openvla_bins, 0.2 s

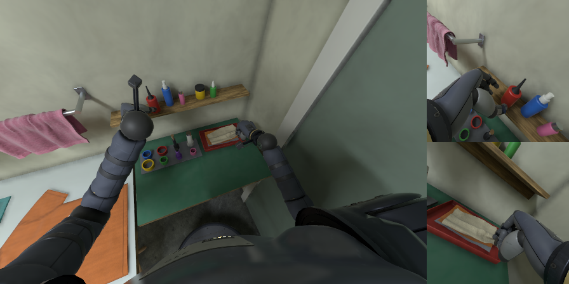R 126 -45 748, -19 25 95, -27 -94 19, 0, tips 21 44 80, 18 48 124, 6 44 74, -10 40 66, -23 39 59. L -255 -130 541, 17 -31 94, 98 16 -12, 28, tips 15 -17 124, 15 -76 125, 7 -43 74, -9 -41 66, -21 -39 59. Base. Camera 652, 0 -59 -81

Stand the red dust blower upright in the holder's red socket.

128 128 128 128 128 128 0 128 128 128 128 128 128 128 128 128 128 128 128 128 128 128 129 125 130 128 128 128 93 128 129 128 128 127 128 128 128 128 128 128 128 128 128 128 128 128 128
